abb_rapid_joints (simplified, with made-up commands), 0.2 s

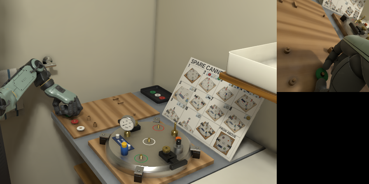R joints -1 -11 108 -40 -97 87, 402 -130 16, 0 -5 -100, -3 -100 5, 13, tips 22 33 128, 23 77 130, 8 53 86, -13 49 77. Torso joints 725. Base. Camera -764 -607 696, 90 13 -41, 15 -99 3
MoveAbsJ [-0.9,-10.5,107.9,-40.1,-97.1,87.2], v10, fine, tool0;
g_MoveTo 13.1;
Set_thumb [22.3,32.9,128.1];
Set_index [23.3,77.3,130.4];
Set_middle [8.1,52.9,86.2];
Set_ring [-13.4,48.8,77.0];
Set_torso [725.2];
Set_base [0.0,0.0,0.0];

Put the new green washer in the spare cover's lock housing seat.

MoveAbsJ [-0.9,-10.5,108.0,-40.2,-97.3,87.1], v10, fine, tool0;
g_MoveTo 0.0;
Set_thumb [23.0,36.2,127.5];
Set_index [24.3,73.5,129.7];
Set_middle [8.1,52.9,82.2];
Set_ring [-13.4,48.8,74.6];
